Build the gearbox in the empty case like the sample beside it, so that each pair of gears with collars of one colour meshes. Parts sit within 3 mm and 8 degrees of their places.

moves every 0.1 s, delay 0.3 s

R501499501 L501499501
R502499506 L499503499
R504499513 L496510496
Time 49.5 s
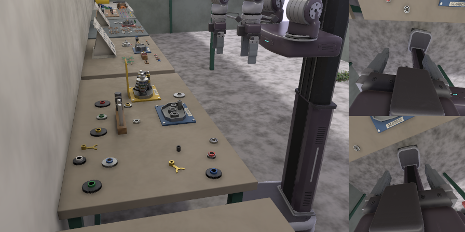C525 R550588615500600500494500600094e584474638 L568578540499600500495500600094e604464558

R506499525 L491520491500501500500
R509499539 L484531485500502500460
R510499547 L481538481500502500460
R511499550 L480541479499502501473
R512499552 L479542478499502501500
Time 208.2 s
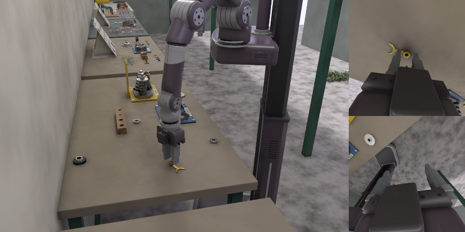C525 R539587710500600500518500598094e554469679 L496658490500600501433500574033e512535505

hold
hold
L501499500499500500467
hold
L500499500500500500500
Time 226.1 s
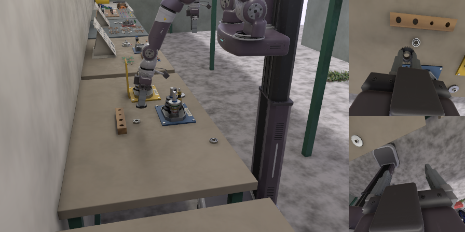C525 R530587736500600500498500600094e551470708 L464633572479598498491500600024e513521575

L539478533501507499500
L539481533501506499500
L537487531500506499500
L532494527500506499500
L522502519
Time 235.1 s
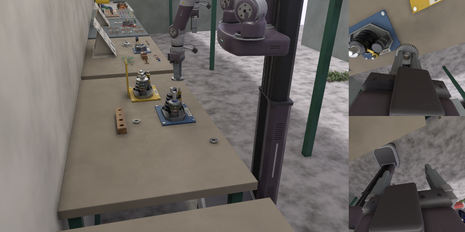C525 R530587736500600500498500600094e551470708 L503626636500600501533499594024e533510614

L496487450
L496489449500501500500
L496493450500501500500
L496499455499502500500
L497505463
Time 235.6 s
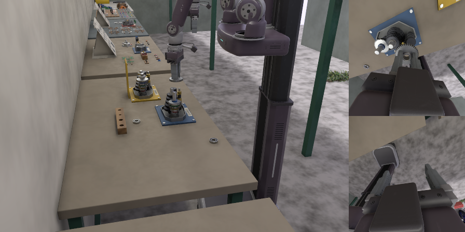C525 R530587736500600500498500600094e551470708 L500619609500600501536500593024e533501597

L499510476
L500511488
L500506496
L501501499
hold
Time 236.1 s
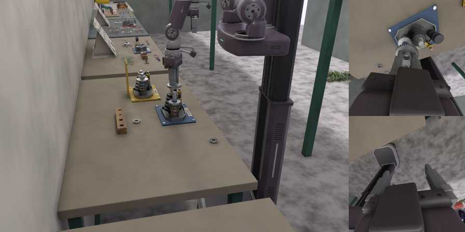C525 R530587736500600500498500600094e551470708 L498620588500600501537499593024e530501585

hold
L501504498500501501500
L502508498500502501500
L502507499
L501505499
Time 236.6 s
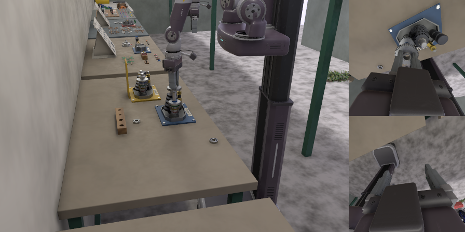C525 R530587736500600500498500600094e551470708 L498622587500600500537500593024e530502585

L501505499
L501505499
L501504499
L501504499
L501505500
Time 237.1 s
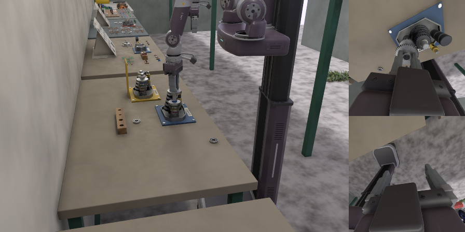C525 R530587736500600500498500600094e551470708 L498626587500600500539500592024e528505585

L501505500
L501505499
L502505499
L502506499
L501506499
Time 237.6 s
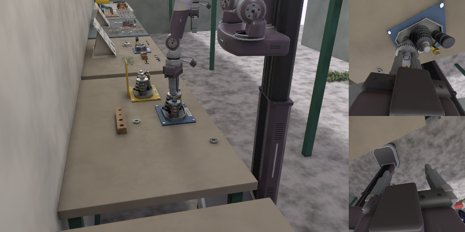C525 R530587736500600500498500600094e551470708 L498629587499600500539500592024e526508585

Re500500500 L501507499e500509500
L501508499
hold
hold
hold
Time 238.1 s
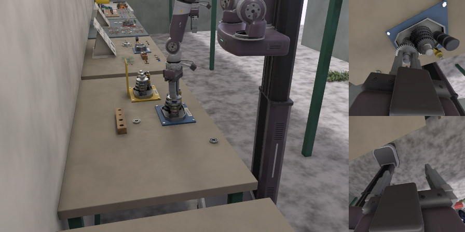C525 R530587736500600500498500600094e551470708 L498634587500600500539500592024e525512585

L501500500500500500510
L501500500500500500509
hold
hold
L501496499
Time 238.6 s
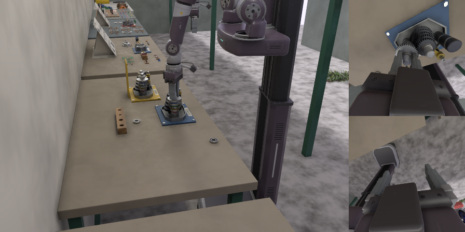C525 R530587736500600500498500600094e551470708 L498635587499600500539500592034e525513585

L501489499
L502481498
L504476496
L508477490500500501500
L515484480501499502500
